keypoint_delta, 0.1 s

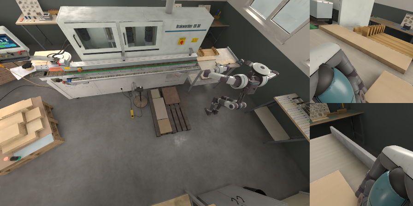R 1917 1479 1814, -51 78 37, 55 -4 84, 0, tips 30 54 100, 26 62 154, 9 52 92. L 1463 1483 1695, 24 70 68, 90 10 -42, 0, tips 30 -55 100, 25 -63 154, 9 -55 93. Base. Camera 2396, 8 89 45, 100 -9 0

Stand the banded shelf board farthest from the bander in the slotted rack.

R512510503485490495485493495t500499500i501495498m500501502 L505504502500500499500500499i500504499
